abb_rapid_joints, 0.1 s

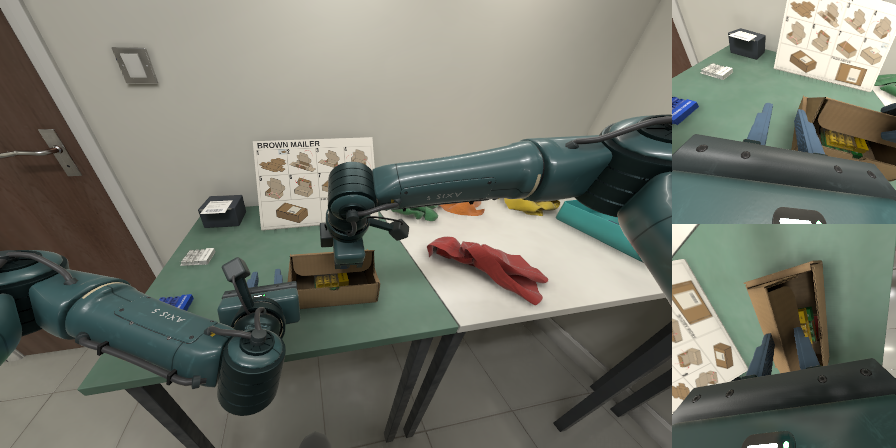R joints 112 24 -104 108 -100 77 -5, 484 -49 118, 45 0 -89, -89 -2 -45, 29. L joints 84 28 -105 136 7 -114 106, 445 104 106, 94 15 -29, 15 -99 -3, 32. Torso joints 243. Base. Camera 118 -7 423, 85 -6 -52, -8 -100 0
T_ROB_R: MoveAbsJ [111.6,24.0,-103.7,108.3,-99.7,76.9,-4.9], vmax, fine, tool0;
T_ROB_R: g_MoveTo 29.1;
T_ROB_L: MoveAbsJ [84.3,28.1,-104.6,136.1,6.9,-114.4,106.0], vmax, fine, tool0;
T_ROB_L: g_MoveTo 32.3;
Set_torso [242.7];
Set_base [0.0,0.0,0.0];

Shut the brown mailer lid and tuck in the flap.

T_ROB_R: MoveAbsJ [111.5,24.3,-105.3,111.8,-104.9,76.1,0.0], vmax, fine, tool0;
T_ROB_R: g_MoveTo 27.3;
T_ROB_L: MoveAbsJ [96.5,25.6,-113.7,135.0,18.9,-114.7,119.2], vmax, fine, tool0;
Set_base [0.1,-0.1,0.0];
